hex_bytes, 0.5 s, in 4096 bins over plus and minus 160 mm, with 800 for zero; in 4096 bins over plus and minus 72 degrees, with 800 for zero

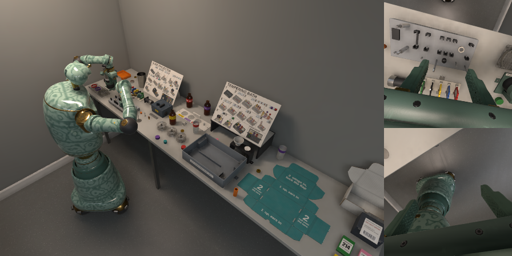R -412 932 1216, 0 100 0, 51 0 -86, 110. L -654 982 1699, -1 100 0, -72 -1 69, 66. Base. Camera 2008, 0 65 76, 100 0 0

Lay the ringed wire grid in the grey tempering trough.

7FF7FB7FF80080080000080080080080080080067080D766806
